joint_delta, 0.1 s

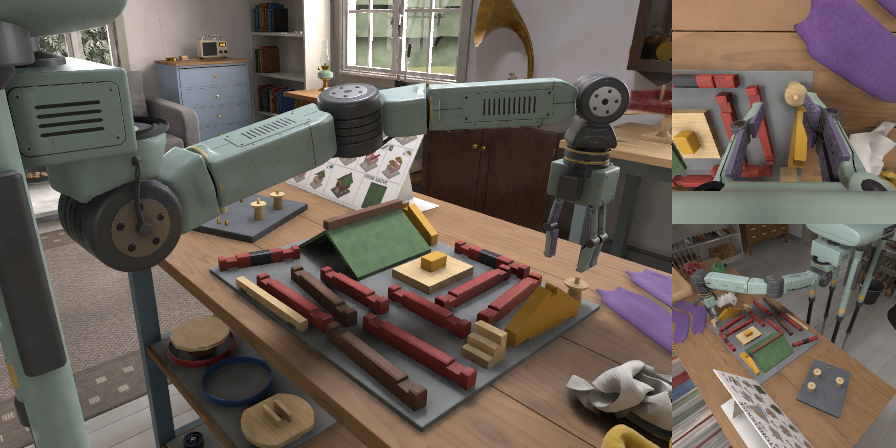R joints -6 102 93 54 78 95 -49, 844 -241 898, -1 0 -100, 2 -100 0, 50. Torso joints 617. Base. Camera 65 -613 1253, 58 73 -37, 78 -62 0

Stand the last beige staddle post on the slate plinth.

R532491507459509492511500 B500500500
